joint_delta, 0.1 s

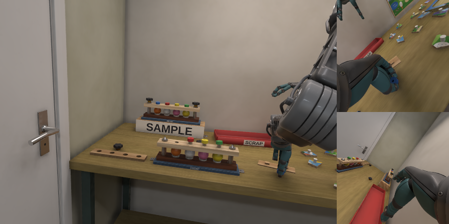R joints -29 2 30 139 72 -74 -54, 355 -261 1097, 38 32 -87, 67 55 50, 96, tips 15 -12 123, 21 106 124, 4 106 125, -13 107 122. L joints -7 53 -56 128 30 -41 -14, 202 90 887, -1 0 -100, -28 96 0, 16, tips 15 -30 124, 24 -60 126, 7 -62 125, -10 -40 60. Torso joints 526. Base. Camera -74 962 1263, 70 -68 -22, -68 -73 6

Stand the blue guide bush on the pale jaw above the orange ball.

L498511510528498483517485t502480493i498510497m499510496r500499497 B500500500
